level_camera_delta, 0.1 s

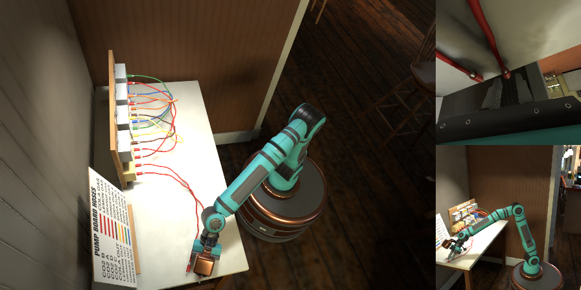R 85 1200 239, -11 69 -72, 99 0 -16, 27. Camera 1229, 10 81 58, 99 -12 0

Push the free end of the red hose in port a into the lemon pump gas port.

R500513500496500501500
